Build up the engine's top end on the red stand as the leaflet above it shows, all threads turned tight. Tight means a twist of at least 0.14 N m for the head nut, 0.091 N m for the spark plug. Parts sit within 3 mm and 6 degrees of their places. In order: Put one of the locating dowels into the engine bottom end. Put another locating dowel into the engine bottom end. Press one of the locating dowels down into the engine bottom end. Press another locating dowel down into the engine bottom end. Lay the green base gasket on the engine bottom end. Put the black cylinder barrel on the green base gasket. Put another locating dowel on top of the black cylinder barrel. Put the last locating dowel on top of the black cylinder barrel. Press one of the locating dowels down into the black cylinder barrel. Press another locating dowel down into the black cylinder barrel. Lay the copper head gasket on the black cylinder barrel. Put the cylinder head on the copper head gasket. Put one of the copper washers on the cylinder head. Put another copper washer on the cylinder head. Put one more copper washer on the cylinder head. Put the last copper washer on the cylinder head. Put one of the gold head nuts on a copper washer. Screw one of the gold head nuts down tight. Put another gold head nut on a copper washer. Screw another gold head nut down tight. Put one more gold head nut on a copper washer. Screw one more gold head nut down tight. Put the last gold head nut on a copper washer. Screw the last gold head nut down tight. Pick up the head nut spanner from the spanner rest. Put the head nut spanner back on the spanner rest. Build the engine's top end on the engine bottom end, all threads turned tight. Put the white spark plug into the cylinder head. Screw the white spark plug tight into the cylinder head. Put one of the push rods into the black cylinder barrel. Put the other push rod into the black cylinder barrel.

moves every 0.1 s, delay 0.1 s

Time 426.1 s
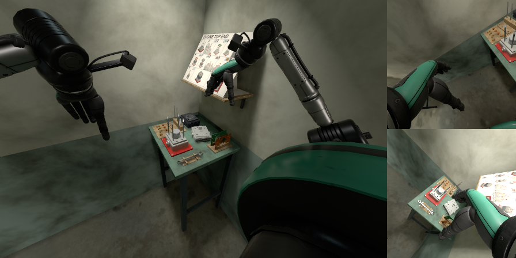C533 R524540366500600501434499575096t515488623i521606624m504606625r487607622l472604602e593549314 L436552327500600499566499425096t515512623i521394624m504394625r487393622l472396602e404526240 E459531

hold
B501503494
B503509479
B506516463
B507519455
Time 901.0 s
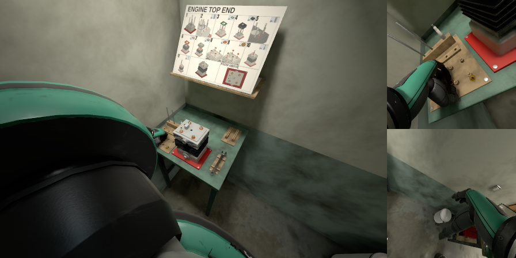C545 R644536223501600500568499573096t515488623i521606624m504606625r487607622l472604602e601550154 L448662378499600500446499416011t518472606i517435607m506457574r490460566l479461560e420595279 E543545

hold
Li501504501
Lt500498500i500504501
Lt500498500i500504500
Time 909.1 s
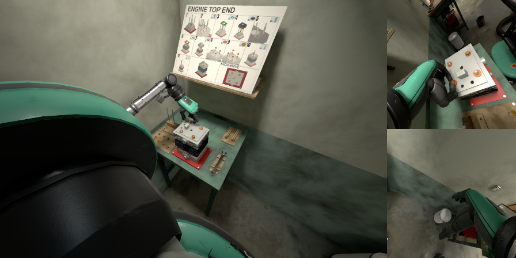C545 R644536223501600500568499573096t515488623i521606624m504606625r487607622l472604602e601550154 L494614373500600501413500550002t518466606i518443608m507455563r490457556l478458551e426575319 E543545

L501500499500536500500e524488520
L501500499500526500500e515486515
L500500499500514500500
Lt500495498i501505497
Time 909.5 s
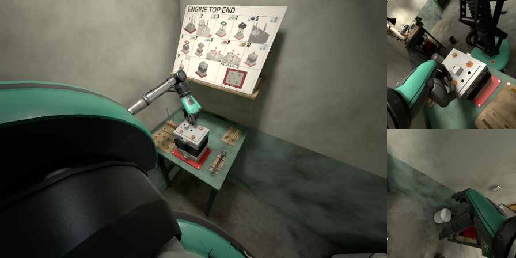C545 R644537223501600500568499573096t515488623i521606624m504606625r487607622l472604602e601550154 L494614372500600500444500583002t518466606i518443608m507455563r490457556l478458551e436571328 E543545

Lt500498499i500502499
Lt500501500i500499500
Lt500502500
Lt500502500i500498500
L500500500t500503500i499497500
Lt500505501i499494500m500500502r500501501l500501501
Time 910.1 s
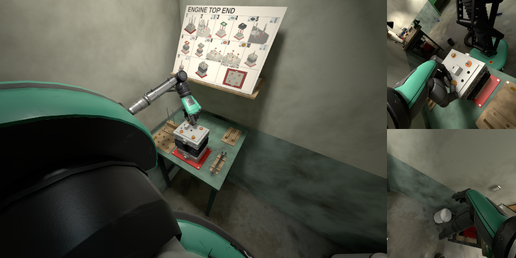C545 R644537223501600500568499573096t515488623i521606624m504606625r487607622l472604602e601550154 L494614372501600500445500584005t518468606i518441608m507455563r490457556l478458551e436570328 E543545

Lt499503500m500501505r500500503l500500503
Lt499500500m500501507r500501504l501502505
Lm500501507r500501503l501501503
Lm500500505r500503504l501502503
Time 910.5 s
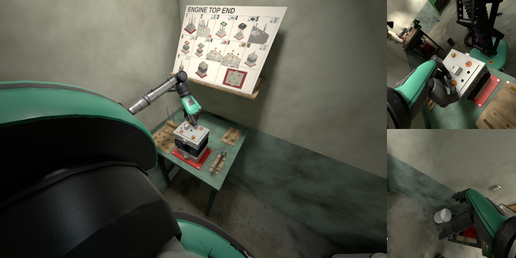C545 R644537223501600500568499573096t515488623i521606624m504606625r487607622l472604602e601550154 L494614372501600500445500584011t518472607i517436608m507456568r490457559l478459554e436570328 E543545

Lr500502504l501501503
Lm500500502r500501505
Lr500500502l500500502
Lr500500502
